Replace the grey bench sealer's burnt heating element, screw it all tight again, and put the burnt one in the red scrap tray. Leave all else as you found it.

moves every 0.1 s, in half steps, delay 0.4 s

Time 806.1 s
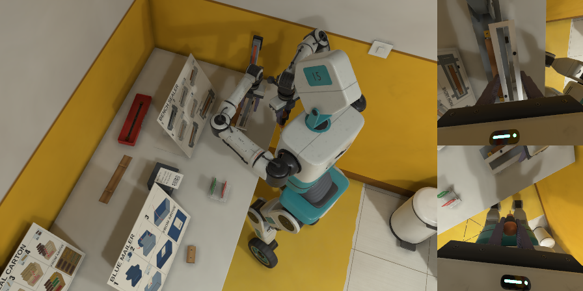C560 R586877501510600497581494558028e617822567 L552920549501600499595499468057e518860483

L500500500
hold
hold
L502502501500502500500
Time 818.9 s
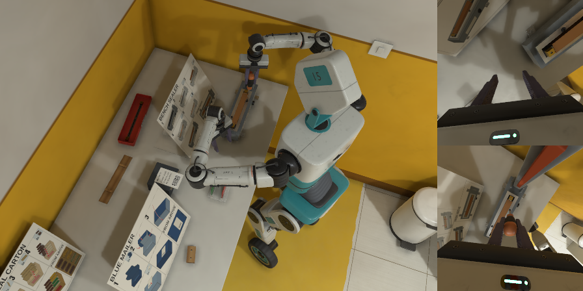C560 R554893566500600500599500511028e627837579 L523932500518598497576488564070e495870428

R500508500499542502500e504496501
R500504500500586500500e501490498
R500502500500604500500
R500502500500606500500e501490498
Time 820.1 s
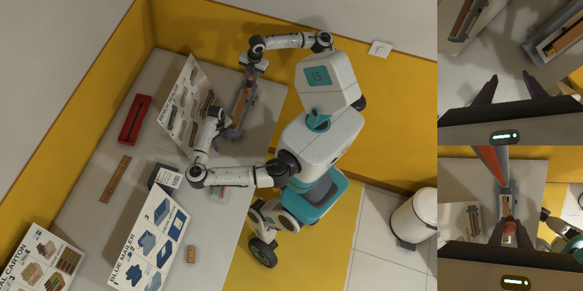C560 R554895566500600500585500447028e628836579 L523932500518598497576488564070e495870428

R500502500500606500500
R500502500500606500500
R500502500500606500500e502486494
R500502500500606500500
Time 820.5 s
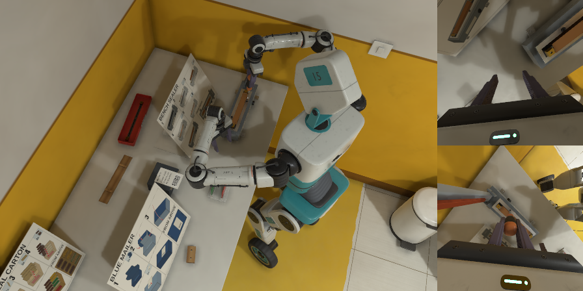C560 R554895566500600500530500405028e628834579 L523932500518598497576488564070e495870428

R500502500500606500500
R500502500500606500500e504482495
R500502500500606500500
R500502500500606500500
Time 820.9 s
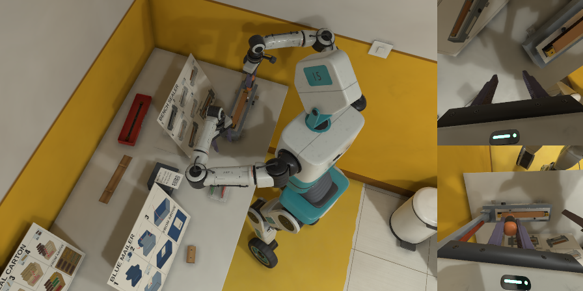C560 R554895566500600500444500417028e628831578 L523933500518598497576488564070e495870428

R500502500500606500500e500484494
R500502500500606500500
R500502500500606500500
R500502500500598500500e499484491
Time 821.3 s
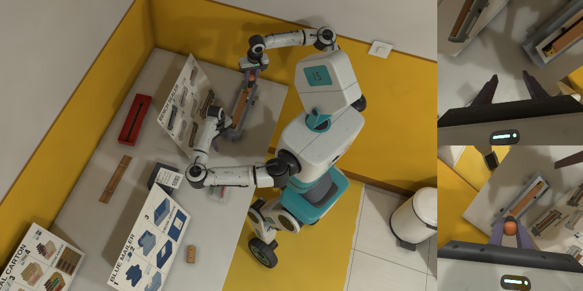C560 R554895565500600500401500484028e628827577 L523932500518598497576488564070e495870428

R500502500500562500500
R500502500500522500500
hold
hold
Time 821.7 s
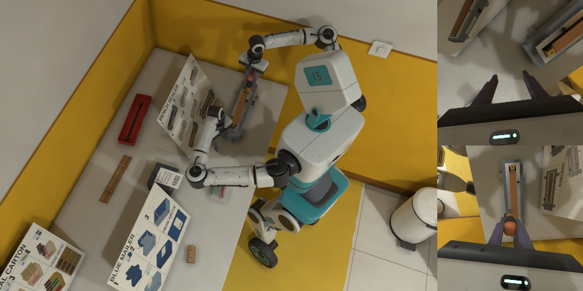C560 R554895566500600500414500552028e629824575 L523932500518598497576488564070e495870428

R500496500
R500490500500492500500
R500488500500454500500
R500494500500414500500e499508504
R500500500500396500500
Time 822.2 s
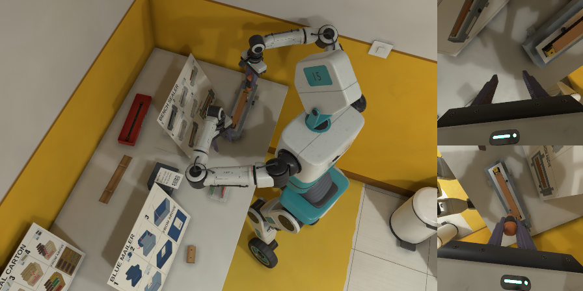C560 R554895566500600500440500580028e629822575 L523932500518598497576488564070e495870428

R500500500500394500500
R500500500500394500500
R500500500501394498500e496516505
R500498500501394498500
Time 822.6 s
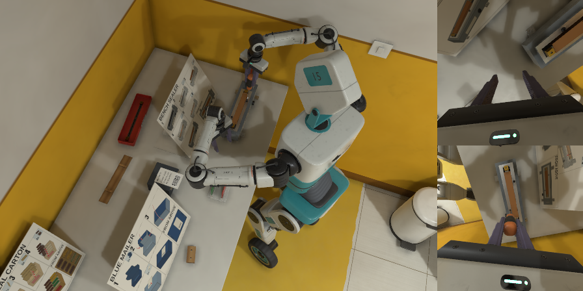C560 R554893566500600500417500555028e629823575 L523932500518598497576488564070e495870428

R500498500500394500500e499510504
R500500500500394500500
R500500500500394500500
R500500500500394500500e499512504
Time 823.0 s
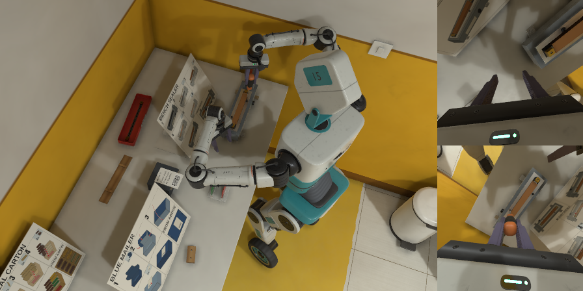C560 R554893566500600500402500478028e628828577 L523932500518598497576488564070e495870428

R500500500500394500500
R500500500500394500500
R500500500500394500500e501508503
R500500500500394500500
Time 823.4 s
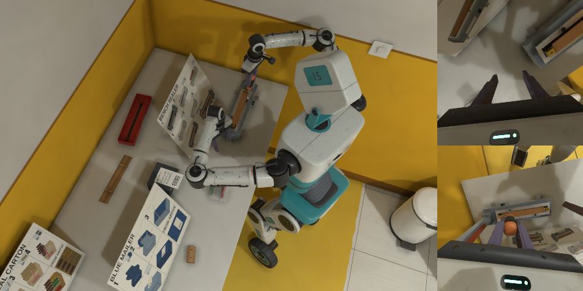C560 R554893566500600500449500414028e628831578 L523932500518598497576488564070e495870428

R500498500500394500500
R500500500500394500500e499508502
R500500500500394500500
R500500500502394501500
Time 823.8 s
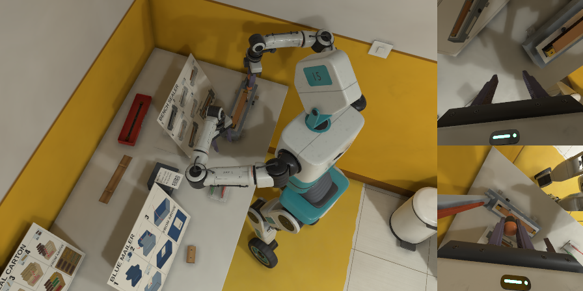C560 R554893566500600500517500401028e628833579 L523932500518598497576488564070e495870428

R500500500502394501500
R500500500500394500500e497506501
R500500500500394500500
R500498500500394500500
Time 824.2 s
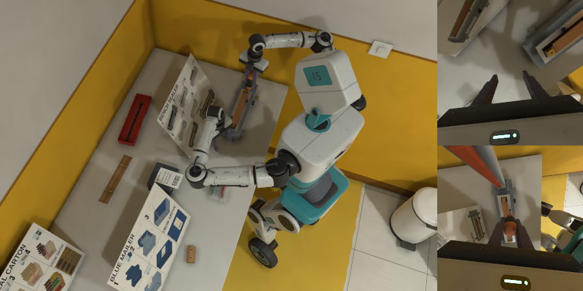C560 R554893566500600500588500452028e627836579 L523932500518598497576488564070e495870428

R500500500500400500500e496510501
R498506499500438500500
R500512500500486500500
R500510500500542500500
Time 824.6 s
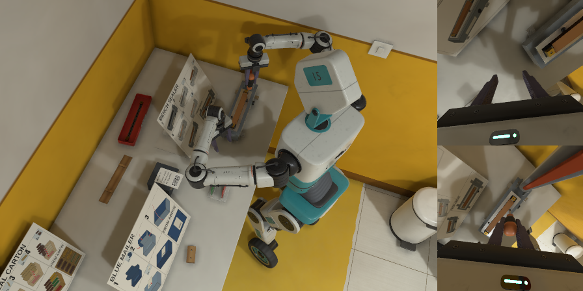C560 R554893566500600500595500531028e627838580 L523932500518598497576488564070e495870428

R500504500500586500500e503490499
R500502500500604500500
R500502500500606500500
R500502500500606500500e503490499
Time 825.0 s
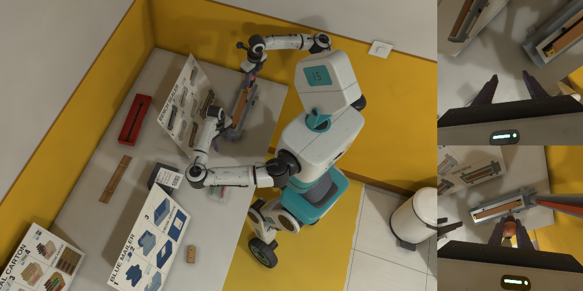C560 R554895566500600500572500570028e627840580 L523932500518598497576488564070e495870428

R500502500500606500500
R500502500500606500500
R500502500500606500500e503488497
R500502500500606500500
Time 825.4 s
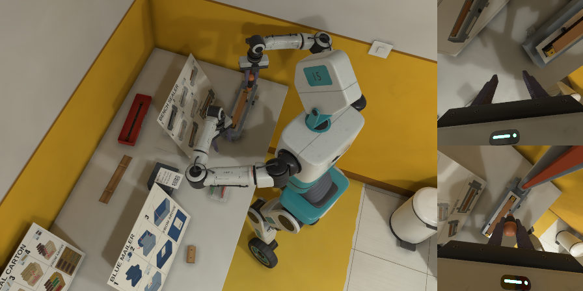C560 R554895566500600500600500505028e627838580 L523932500518598497576488564070e495870428

R501502498500606500500
R500502500500606500500e501490498
R500502500500606500500
R500502500500606500500e503486497
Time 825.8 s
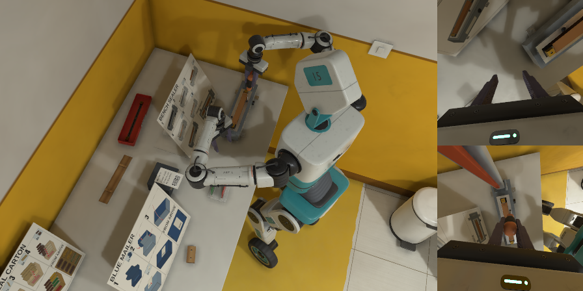C560 R554895566500600500573500432028e627836579 L523933500518598497576488564070e495870428

R500502500500606500500
R500502500500606500500
R500502500500606500500e499488496
R500502500500606500500
